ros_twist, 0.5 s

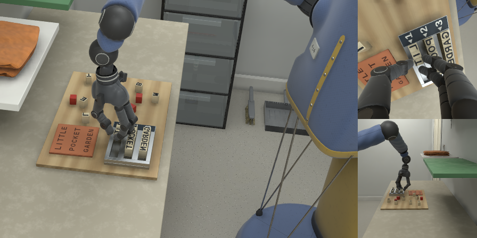R 759 22 62, -14 4 -99, -74 66 12, 15, tips 0 -20 176, 15 21 179, -15 14 176. Base. Camera 955 1358 1148, -22 -76 -61, -97 21 9

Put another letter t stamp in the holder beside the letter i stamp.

twist: {linear: {x: 0.000, y: -0.001, z: 0.014}, angular: {x: 0.00, y: 0.00, z: 0.00}}
gripper: {position: 0.022}
thumb: {thumb_x: 0.000, thumb_y: 0.000, thumb_z: 0.000}
index: {index_x: 0.000, index_y: 0.004, index_z: 0.000}
middle: {middle_x: 0.000, middle_y: 0.002, middle_z: 0.000}
cmd_vel: {linear: {x: 0.000, y: 0.000}, angular: {z: 0.000}}
